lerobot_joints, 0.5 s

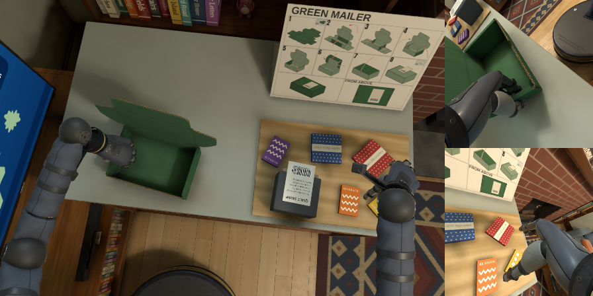R joints 47 55 -29 78 36 -80 43, 616 -528 290, -1 -1 -100, 79 -62 0, 96, tips 15 -12 123, 21 104 125, 4 106 126, -12 107 121, -28 104 102. L joints 53 21 -34 62 59 -98 -78, 608 210 191, 6 29 -96, 13 95 29, 5, tips 17 -40 123, 22 -59 125, 4 -60 124, -12 -60 120, -28 -59 109. Torso joints 652. Base. Camera 431 -127 1214, 24 3 -97, 11 -99 0
{"right_j1.pos": 46.9, "right_j2.pos": 54.9, "right_j3.pos": -29.3, "right_j4.pos": 78.3, "right_j5.pos": 35.6, "right_j6.pos": -79.6, "right_j7.pos": 43.1, "right_grip.pos": 100, "right_thumb_x.pos": 14.7, "right_thumb_y.pos": -12.2, "right_thumb_z.pos": 122.8, "right_index_x.pos": 20.9, "right_index_y.pos": 104.1, "right_index_z.pos": 124.8, "right_middle_x.pos": 3.8, "right_middle_y.pos": 106.5, "right_middle_z.pos": 125.5, "right_ring_x.pos": -12.3, "right_ring_y.pos": 106.8, "right_ring_z.pos": 121.5, "right_little_x.pos": -27.8, "right_little_y.pos": 104.2, "right_little_z.pos": 102.3, "left_j1.pos": 52.9, "left_j2.pos": 20.5, "left_j3.pos": -33.5, "left_j4.pos": 61.8, "left_j5.pos": 58.9, "left_j6.pos": -97.8, "left_j7.pos": -77.7, "left_grip.pos": 5, "left_thumb_x.pos": 16.6, "left_thumb_y.pos": -39.6, "left_thumb_z.pos": 123.2, "left_index_x.pos": 21.9, "left_index_y.pos": -58.7, "left_index_z.pos": 124.6, "left_middle_x.pos": 4.2, "left_middle_y.pos": -60.1, "left_middle_z.pos": 124.4, "left_ring_x.pos": -12.4, "left_ring_y.pos": -60.3, "left_ring_z.pos": 120.5, "left_little_x.pos": -27.7, "left_little_y.pos": -58.7, "left_little_z.pos": 108.9, "t1.pos": 651.8, "forward.pos": 0.0, "left.pos": 0.0, "turn_left.pos": 0.0}

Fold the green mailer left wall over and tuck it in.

{"right_j1.pos": 48.2, "right_j2.pos": 53.9, "right_j3.pos": -29.4, "right_j4.pos": 74.4, "right_j5.pos": 33.2, "right_j6.pos": -79.0, "right_j7.pos": 44.5, "right_grip.pos": 100, "right_thumb_x.pos": 14.7, "right_thumb_y.pos": -12.5, "right_thumb_z.pos": 123.4, "right_index_x.pos": 20.8, "right_index_y.pos": 105.4, "right_index_z.pos": 124.7, "right_middle_x.pos": 3.9, "right_middle_y.pos": 106.7, "right_middle_z.pos": 125.5, "right_ring_x.pos": -12.3, "right_ring_y.pos": 106.9, "right_ring_z.pos": 121.4, "right_little_x.pos": -27.7, "right_little_y.pos": 104.3, "right_little_z.pos": 102.3, "left_j1.pos": 53.0, "left_j2.pos": 20.3, "left_j3.pos": -33.8, "left_j4.pos": 61.8, "left_j5.pos": 58.6, "left_j6.pos": -97.9, "left_j7.pos": -77.3, "left_grip.pos": 0, "left_thumb_x.pos": 18.6, "left_thumb_y.pos": -71.6, "left_thumb_z.pos": 105.2, "left_index_x.pos": 20.2, "left_index_y.pos": -42.0, "left_index_z.pos": 117.5, "left_middle_x.pos": 4.3, "left_middle_y.pos": -53.1, "left_middle_z.pos": 122.4, "left_ring_x.pos": -11.4, "left_ring_y.pos": -58.3, "left_ring_z.pos": 120.5, "left_little_x.pos": -27.7, "left_little_y.pos": -57.7, "left_little_z.pos": 108.9, "t1.pos": 651.7, "forward.pos": 0.0, "left.pos": 0.0, "turn_left.pos": 0.0}
